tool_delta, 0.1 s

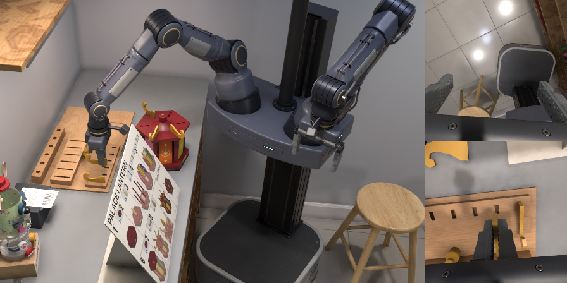R -309 1210 1413, 0 100 0, -10 0 -99, 5. L 334 983 1189, 0 100 0, -82 0 58, 110. Base. Camera 1292, 3 62 79, 100 -5 0

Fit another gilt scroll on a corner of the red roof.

R511489460500500511495 L500500500
